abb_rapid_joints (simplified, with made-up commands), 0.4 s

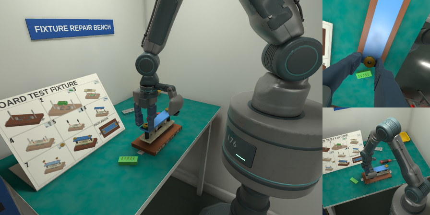R joints 24 35 123 0 21 -66, 437 -184 109, 1 0 -100, -66 75 -1, 38. Torso joints 258. Base. Camera 589 408 483, -29 -85 -43, -95 32 0
MoveAbsJ [24.4,35.2,123.1,0.0,21.0,-65.5], v10, fine, tool0;
g_MoveTo 38.2;
Set_torso [257.6];
Set_base [0.0,0.0,0.0];

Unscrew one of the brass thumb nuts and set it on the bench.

MoveAbsJ [23.7,36.2,120.4,0.6,23.0,-11.3], v40, fine, tool0;
Set_base [-0.1,-0.1,0.0];
